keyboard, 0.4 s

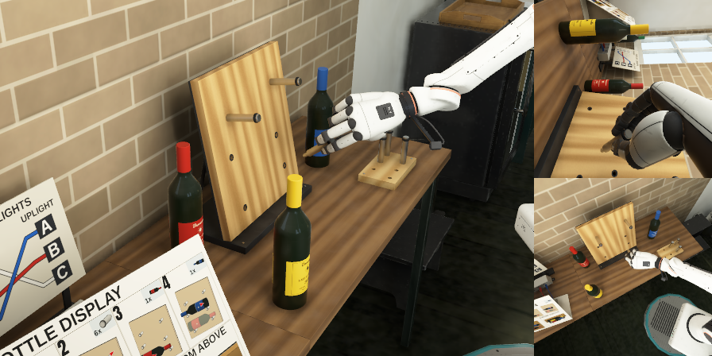R 164 680 1466, -70 59 41, -63 -23 -74, 6, tips 22 53 176, 33 77 177, 9 83 178, -15 61 79, -31 59 72. Base. Camera 897, 1 47 88, 100 -2 0

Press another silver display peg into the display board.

> a70 r11 s84 i15 q9 j9 x6
